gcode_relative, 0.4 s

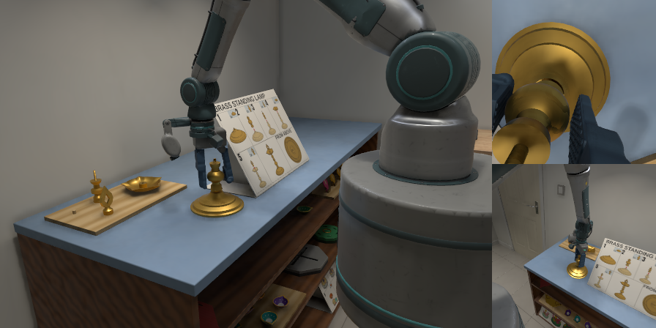R 579 34 75, 0 0 -100, 50 87 0, 56. Base. Camera -176 711 439, 64 -71 -30, -75 -66 -3

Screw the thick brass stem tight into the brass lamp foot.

G91 G1 X-22.9 Y0.8 Z0.0 A-0.1 B-0.1 C48.2 S55.7
